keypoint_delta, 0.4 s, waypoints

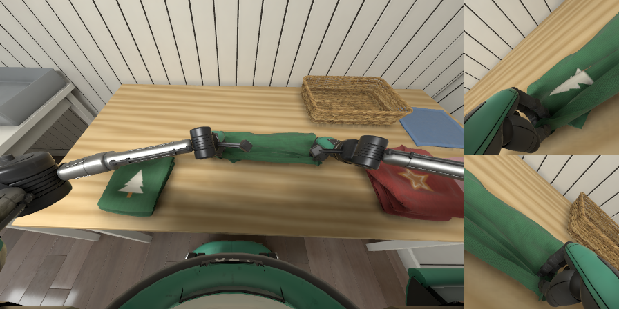R 299 477 313, 0 100 2, 5 -2 100, 0, tips 9 48 121, 17 57 126, 3 61 127, -13 51 122, -28 53 110. L -48 471 332, -1 100 1, -6 1 -100, 0, tips 19 -44 122, 27 -58 126, 5 -57 125, -12 -51 121, -27 -54 109. Base. Head 0 49. Camera 499, 0 82 57, 100 0 0

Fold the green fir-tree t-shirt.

R500500494500501500500501500t510524487i502481492m501486494r500500500l500500500 L499500495t501473486i493519492m500509496r500500500l500500500 B500500500 E500500
